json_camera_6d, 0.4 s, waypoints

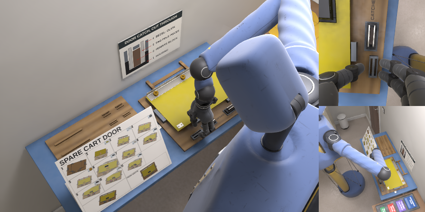R 178 97 1594, 1 58 82, 61 64 -46, 32, tips 0 -28 176, 15 26 178, -15 26 178. Base. Camera 1402, 1 -58 -81
{"arm": {"position": [0.178, 0.097, 1.594], "rotation": [0.793, -0.500, 0.348, 0.609, 0.645, -0.462], "gripper": 0.032, "thumb": [0.000, -0.028, 0.176], "index": [0.015, 0.026, 0.178], "middle": [-0.015, 0.026, 0.178]}, "base": [0.000, 0.000, 0.000]}

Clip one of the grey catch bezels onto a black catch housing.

{"arm": {"position": [0.175, 0.106, 1.590], "rotation": [0.793, -0.498, 0.351, 0.609, 0.644, -0.462], "gripper": 0.032, "thumb": [0.000, -0.027, 0.176], "index": [0.015, 0.026, 0.178], "middle": [-0.015, 0.026, 0.178]}, "base": [0.000, 0.000, 0.000]}
